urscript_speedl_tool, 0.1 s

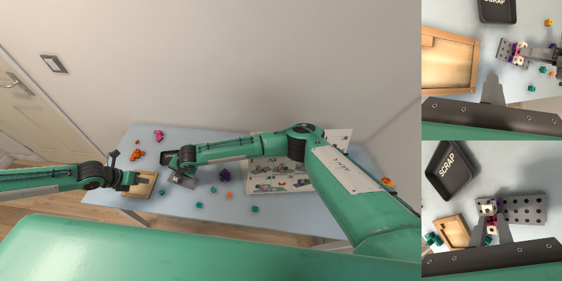R -149 650 337, -35 92 15, 87 38 -30, 20. L -279 612 283, 47 83 29, 88 -45 -16, 0. Base. Head 6 50. Camera 1487, 0 77 64, 100 0 0

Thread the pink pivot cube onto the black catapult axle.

speedl(in_tool([-0.003, -0.011, 0.007, -0.63, -0.01, -0.01]), a=5) # right
rq_move(211) # right
speedl(in_tool([-0.018, -0.085, 0.040, 0.18, -0.12, -0.04]), a=5) # left
rq_move(254) # left
set_base([0.000, 0.000, 0.00])
set_head([0.00, 0.00])
